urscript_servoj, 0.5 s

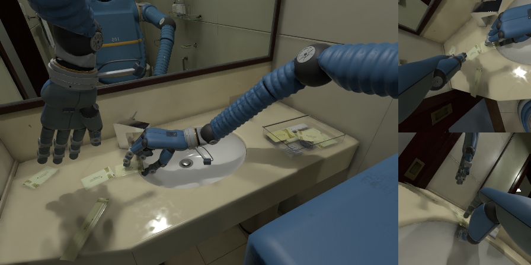R joints 85 6 39 59 -103 44 27, 778 162 7, 22 67 -71, 23 67 71, 32, tips 26 35 198, 27 114 200, 11 70 120, -19 65 107. L joints 145 0 10 106 -43 -45 54, 583 302 203, -50 19 -84, -83 -39 41, 45, tips 92 -165 118, 47 -228 154, 8 -245 163, -30 -231 155. Torso joints 263. Camera 99 212 557, 76 -36 -54, -45 -89 -4
servoj([1.4870, 0.1049, 0.6811, 1.0377, -1.7980, 0.7760, 0.4752]) # right
rq_move(203) # right
set_thumb([0.026, 0.035, 0.198]) # right
set_index([0.027, 0.114, 0.200]) # right
set_middle([0.011, 0.070, 0.120]) # right
set_ring([-0.019, 0.065, 0.107]) # right
servoj([2.5333, 0.0068, 0.1692, 1.8500, -0.7550, -0.7890, 0.9370]) # left
rq_move(180) # left
set_thumb([0.092, -0.165, 0.118]) # left
set_index([0.047, -0.228, 0.154]) # left
set_middle([0.008, -0.245, 0.163]) # left
set_ring([-0.030, -0.231, 0.155]) # left
set_torso([0.263])

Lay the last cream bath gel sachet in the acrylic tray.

servoj([1.4954, 0.1203, 0.6813, 1.0583, -1.7940, 0.7803, 0.4638]) # right
rq_move(205) # right
set_thumb([0.026, 0.036, 0.198]) # right
set_middle([0.010, 0.070, 0.120]) # right
set_thumb([0.092, -0.165, 0.119]) # left
set_index([0.046, -0.228, 0.155]) # left
set_middle([0.008, -0.244, 0.162]) # left
